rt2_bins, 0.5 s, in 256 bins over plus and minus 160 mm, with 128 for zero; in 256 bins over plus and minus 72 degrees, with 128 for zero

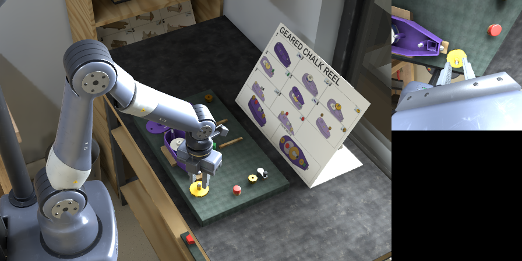R 417 58 71, 0 0 -100, 75 -66 0, 28. Base. Camera 206 -934 1273, 14 69 -71, 98 -20 0

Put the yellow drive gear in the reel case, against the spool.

0 128 128 114 128 128 128 235 128 128 128
